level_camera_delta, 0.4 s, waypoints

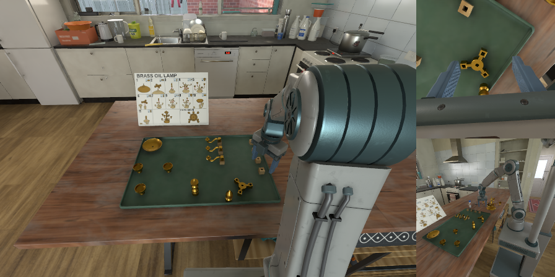R 204 506 456, 0 100 1, 60 1 -80, 72. Base. Camera 1541, 0 65 76, 100 0 0

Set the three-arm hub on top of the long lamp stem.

R427591498500503500500 B500500500
